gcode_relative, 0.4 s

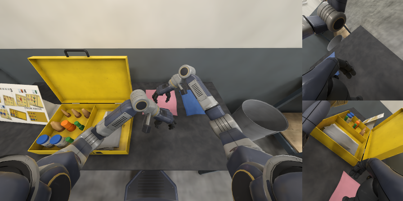R 530 -71 193, 0 0 -100, -1 100 0, 50, tips 15 14 125, 24 79 125, 6 79 125, -10 40 66, -21 39 59. L 350 -73 193, 1 0 -100, -1 100 0, 50, tips 15 -15 124, 23 -79 125, 6 -79 125, -10 -40 66, -21 -39 59. Base. Head 0 50. Camera 111 -6 699, 64 0 -77, 0 -100 0

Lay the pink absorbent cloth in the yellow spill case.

T1 G91 G1 X-1.0 Y2.8 Z0.7 A-0.2 B-0.1 C0.0 S50.0
T2 G91 G1 X-1.2 Y3.3 Z0.7 A0.2 B0.3 C0.0 S49.7
M100 (base) 39.3 -27.0 0.0
